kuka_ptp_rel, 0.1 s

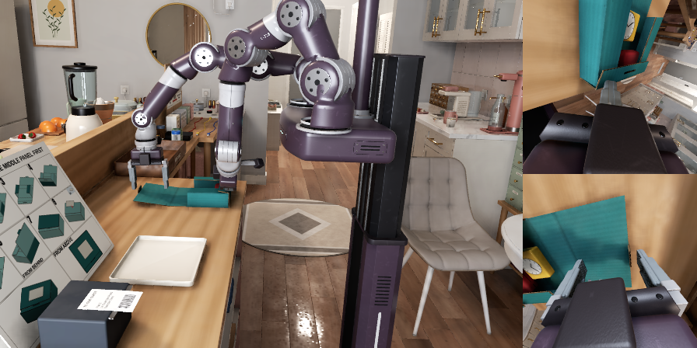R joints -1 84 -12 70 0 41 -90, 562 -177 41, -6 0 -100, 100 2 -6, 94. L joints -31 29 76 72 121 44 -88, 298 -111 64, 3 -71 -70, 0 -70 71, 0. Torso joints 901. Base. Camera 216 1204 498, -1 -96 -28, -100 0 4

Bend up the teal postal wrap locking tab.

R: PTP_REL {A1 -0.02, A2 0.20, A3 0.41, A4 0.37, A5 0.00, A6 -0.99, A7 0.01}
